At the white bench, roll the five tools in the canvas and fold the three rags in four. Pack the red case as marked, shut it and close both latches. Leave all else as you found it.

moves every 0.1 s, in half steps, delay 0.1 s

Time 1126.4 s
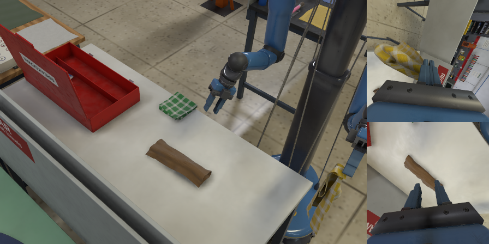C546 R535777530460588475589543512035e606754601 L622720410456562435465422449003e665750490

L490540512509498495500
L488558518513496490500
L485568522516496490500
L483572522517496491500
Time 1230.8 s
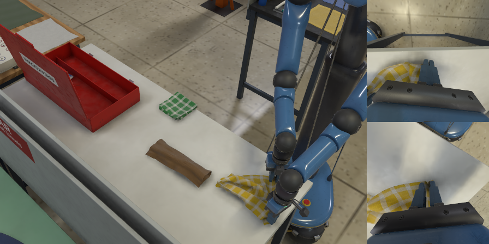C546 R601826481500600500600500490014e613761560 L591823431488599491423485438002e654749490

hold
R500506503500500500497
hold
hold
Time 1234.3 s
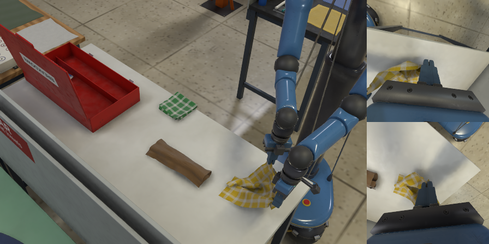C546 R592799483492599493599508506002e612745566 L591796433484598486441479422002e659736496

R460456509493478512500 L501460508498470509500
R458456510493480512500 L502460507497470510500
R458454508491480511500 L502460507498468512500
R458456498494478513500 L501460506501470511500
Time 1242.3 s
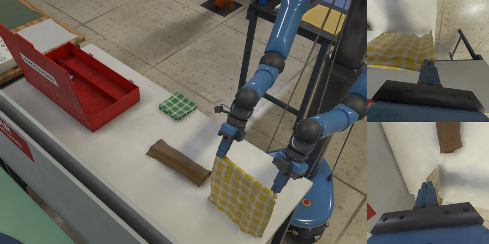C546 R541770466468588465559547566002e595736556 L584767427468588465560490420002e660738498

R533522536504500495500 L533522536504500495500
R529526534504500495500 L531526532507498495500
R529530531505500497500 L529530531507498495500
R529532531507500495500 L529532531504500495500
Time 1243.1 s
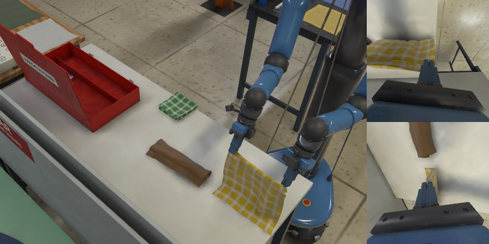C546 R555783481474592472562538569002e603745568 L597780442474592472559492420002e671747509

R528532530504500495500 L528532530504498495500
R528534530504500495500 L528534530505498497500
R525534530505500497500 L527534527505498497500
R524534527505500497500 L526536526505496497500
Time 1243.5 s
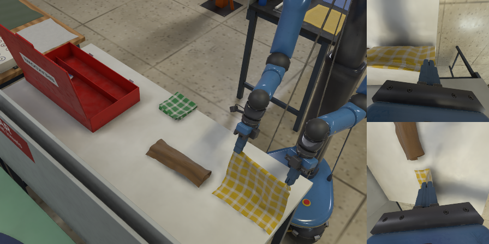C546 R561790488477594475563534570002e606748574 L603787449477594475560493420002e677750514

R524534527505500497500 L524538527505494497500
R524536527505500497500 L524538527505494497500
R524536527504500495500 L526538528505496497500
R525534530504500495500 L524536527505496497500
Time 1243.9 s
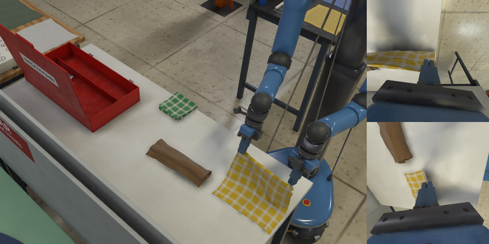C546 R566798494479595478564530571002e609750580 L609795455480596478562495422002e681752518

R523534529505500497500 L524536527505496497500
R524536527507500495500 L524538527505494497500
R524534527507500495500 L526538526505494497500
R524534527505500497500 L526536526505496497500
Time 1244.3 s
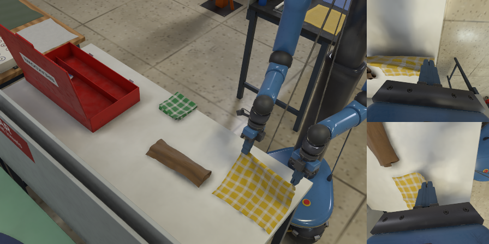C546 R572806500483597482565525572002e612752585 L614804461484597482565497424002e686753522

R524536527504500495500 L524536527505496497500
R522534527505500494500 L526538528507496495500
R522534527508500493500 L526538528508496493500
R521532525508500493500 L526538526508494493500
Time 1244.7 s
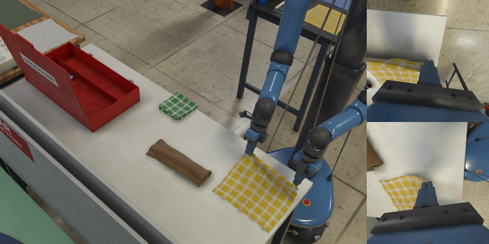C546 R577814506487598485566520573002e614753589 L620812467487598486567498426002e690754526

R520532523508500493500 L524536524507494495500
R519530521508500493500 L521532522507496495500
R515522517507500495500 L518526519505498497500
R510516513 L514518514504498495500
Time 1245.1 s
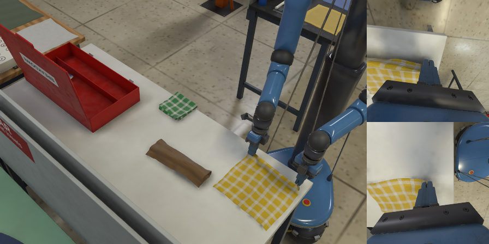C546 R582821511492599491567512574002e615754590 L625821473492599491569499428002e693755528

R507508508 L508510506
R502502504501500498500 L502502501
hold
hold
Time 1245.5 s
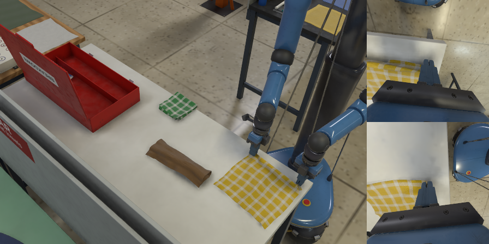C546 R584823513493599492567510574002e615754591 L627823475494600493570499428002e693755528

hold
hold
hold
R505506507 L506506505500500500500
R510510513502498501500 L511510509
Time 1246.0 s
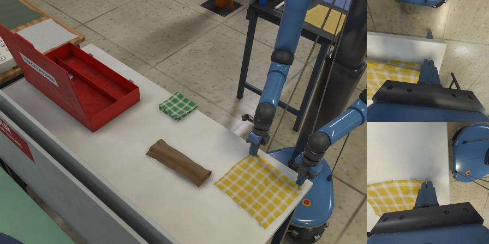C546 R584823513493600493567510574002e615754591 L627823475493600493570499428002e693755528

R510508510 L508508506
hold
hold
R499500502
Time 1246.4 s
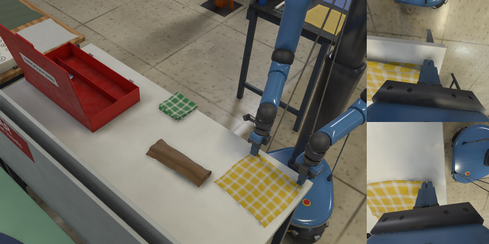C546 R585825514493599493566510574002e616754593 L628825476493600493570499428002e694755529

R499500502500500500527 L500500500500502500528
hold
hold
hold
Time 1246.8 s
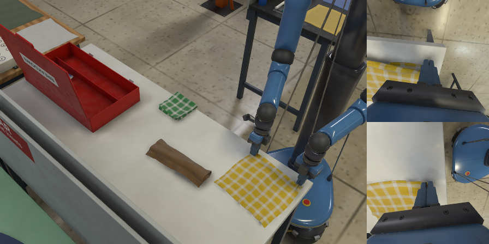C546 R585825514493599493566510574012e616754593 L628825476493600493569500427002e695755529

hold
hold
hold
hold
hold
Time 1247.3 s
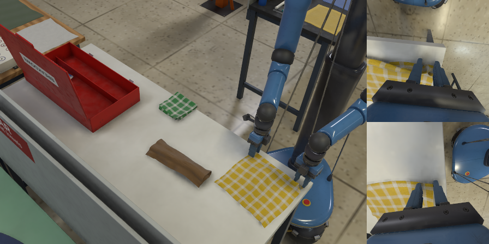C546 R585825514493599493566510574029e616754593 L628825476493600493569499428030e695755529

hold
R502482501500502500503 L502482501500502500500
R503466502500502500505 L502466501500504500505
R503458502 L500456500498510499500
R500456500 L498456499498516499500
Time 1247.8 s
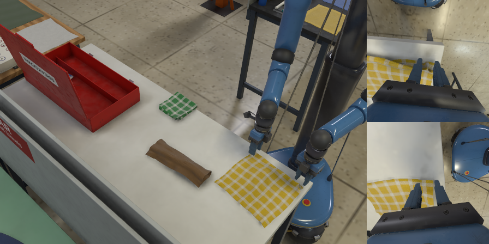C546 R585820515493599493567510574034e616754594 L628820477493600493567499426030e695755530

R494468495501500498500 L493468492500522497500
R488482490 L491482485500528497500
R486488486501500498500 L488488483500532497500
R486490486502500497503 L488490483500532497503
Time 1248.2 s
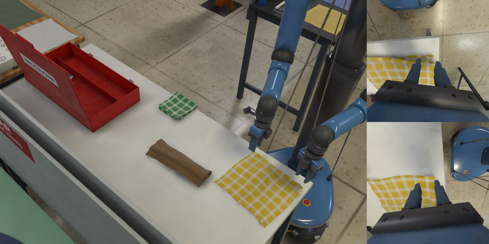C546 R584814513494600493567509574034e615754592 L627814475493600493552498414035e694755528

R486490489 L488490483500532497500
R486488489501500498504 L488488486500532497500
R486488489 L488486486500532497500
R487488487501500498500 L490488487501532496500
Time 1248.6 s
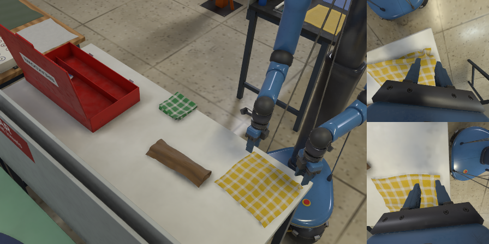C546 R580811510495600495567507574038e613753588 L624811471494600495529497404038e690754525

R487488487 L490488484501530496500
R484488488503500500500 L490490484500530497503
R484490488 L488492483500532497500
R487494487501500498500 L490494484500532497500
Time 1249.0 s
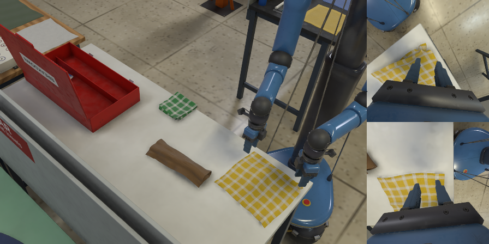C546 R577809507496600496567505574038e611752584 L622809467496600496505497400038e686753521

R487498487 L487496484500532497500
R486500489501500498503 L487500487500532497500
R484502488 L487502484501532498500
R486504486501500498500 L488504486501532498500
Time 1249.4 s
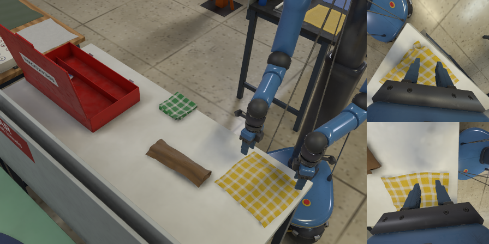C546 R574809505497600497567504574039e609750580 L619809464497600497479497402041e682752518

R486504486502500497500 L487504484501530498500
R486502486 L487504484501530498500
R487504487 L487502484501532498500
R487504487503500500500 L488502486501532498500
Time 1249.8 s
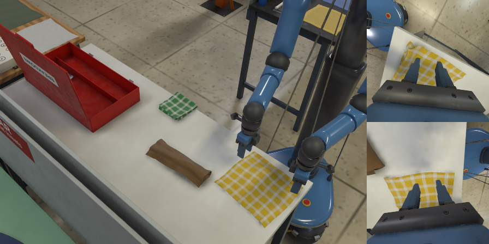C546 R571810501499600498567502574041e606748575 L616810460498600499456499410041e678750514

R486502489 L488502486500530497500
R488502490501500498500 L492502488500526497500
R492502491 L492502491500522500500
R493500492 L493502492500516500500
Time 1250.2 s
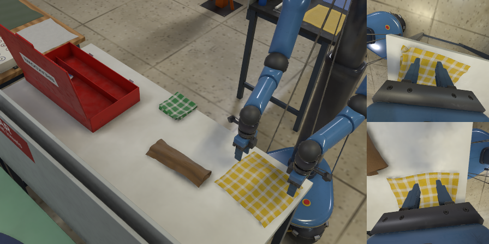C546 R568810499500600500567500574041e603746571 L614810457500600500438500422041e674748511

R495500496 L497500495500508500500
hold
hold
R502500501 L502498501500500500500
R502502501 L500500500
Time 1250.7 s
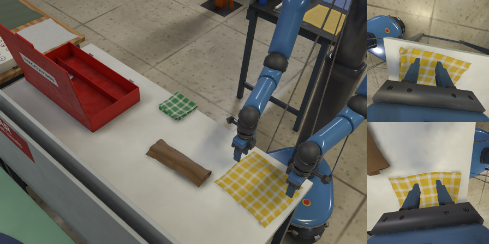C546 R567811498500600500567500574041e602746570 L613811456500600500433500425041e673748509

R500508500500502500500 L497508498500502500500
R500516500 L494518495
R498524499500504500500 L492526494500504500500
R498530499500504500500 L492530491500506500500
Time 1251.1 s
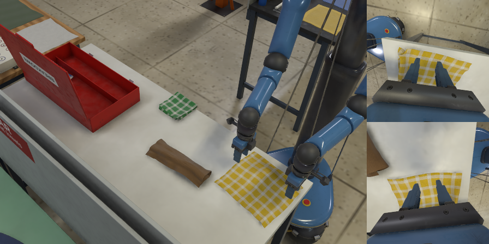C546 R567813498500600500568500573041e602745570 L612813456500600500433500426041e672747509

R500532500500504500500 L490532490500504500500
R500534500500504500500 L489532491500504500500
R500534500500504500500 L492532494500504500500
R500532500500504500500 L495532496500504500500
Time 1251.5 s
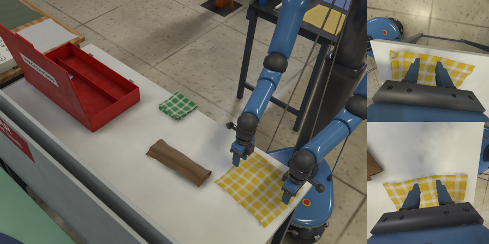C546 R567820498500600500570500571041e602745568 L610820454500600500430500429041e669745506

R500526500 L498526499
R500518500 L498518499
L500510500
R502502501
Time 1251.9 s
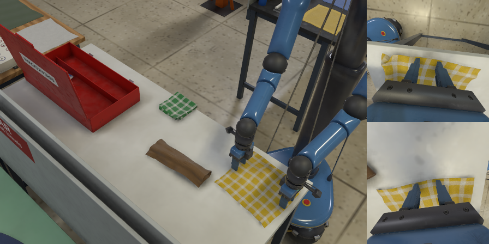C546 R567826498500600500571500570041e601743566 L609826453500600501429501430041e666743504

hold
hold
hold
R500502500 L500502500
